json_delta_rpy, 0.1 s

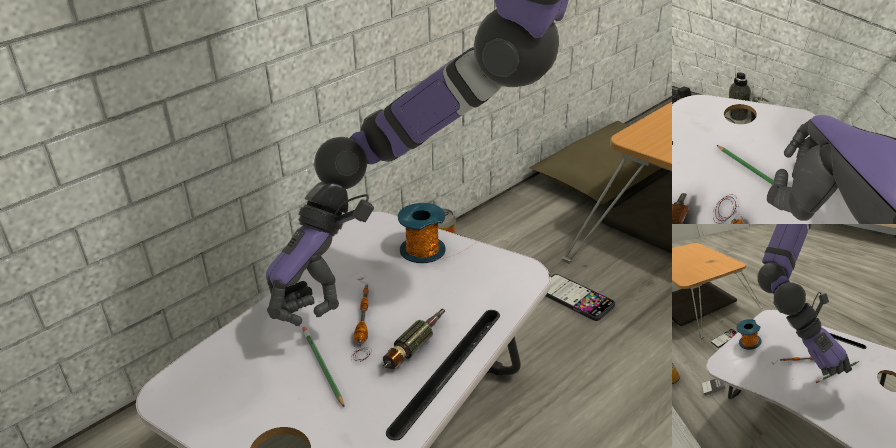R 197 277 323, -35 7 -93, 20 98 0, 5, tips 17 30 104, 18 65 105, 6 36 87, -9 31 78, -18 32 70. Base. Camera -483 680 997, 69 -48 -54, -62 -78 -10

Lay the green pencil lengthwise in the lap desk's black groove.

{"arm": {"position": {"x": -2.9, "y": 1.4, "z": -7.2}, "rotation": {"roll": -0.3, "pitch": 0.6, "yaw": -1.0}}}
